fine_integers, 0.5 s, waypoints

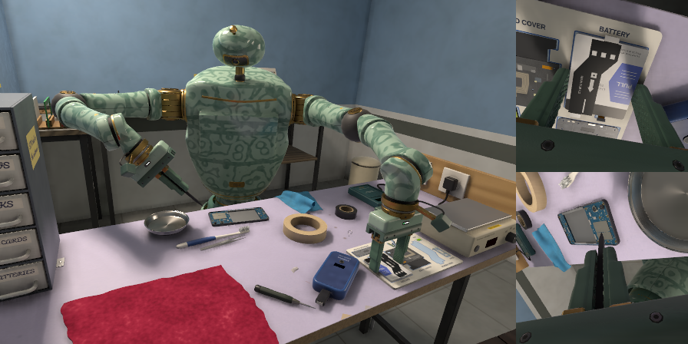R 525 -150 97, -5 71 -70, 5 -70 -71, 5. L 730 316 20, 1 1 -100, 38 -93 -1, 63. Base. Camera 1277 -29 419, -94 9 -34, 8 100 5
52533,-14999,9651,-23455,-867,335,519,73050,31628,1959,-30749,-5999,-131,6269,0,0,0

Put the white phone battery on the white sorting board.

52516,-14987,9680,-23455,-870,331,13,73028,31594,1981,-30730,-6002,-136,6668,-3,-4,0
